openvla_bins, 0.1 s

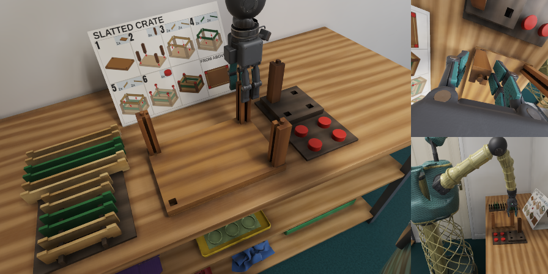R 105 -133 710, 9 70 71, 38 63 -67, 54. Base. Camera 1361, -9 -70 -71

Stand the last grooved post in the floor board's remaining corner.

127 126 125 128 128 128 124 128 128 128
